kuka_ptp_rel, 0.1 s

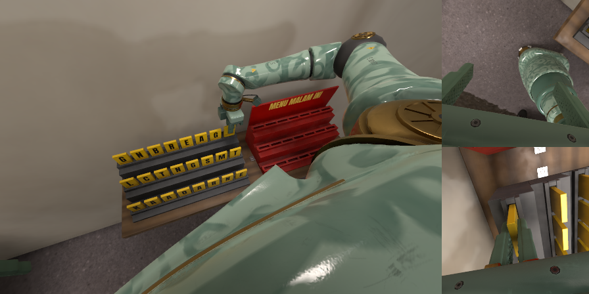R joints 80 65 -99 110 -128 85 -48, 402 -328 966, 0 1 -100, -94 33 0, 8. L joints 114 80 -119 135 115 -97 84, 312 328 1069, 0 0 -100, 0 -100 0, 110. Torso joints 429. Base. Head -38 56. Camera 94 -44 1455, 44 -34 -83, -61 -79 0

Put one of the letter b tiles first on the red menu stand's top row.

R: PTP_REL {A1 1.45, A2 0.60, A3 0.38, A4 1.04, A5 0.33, A6 1.85, A7 -0.65}
R: GRIP(0.0)
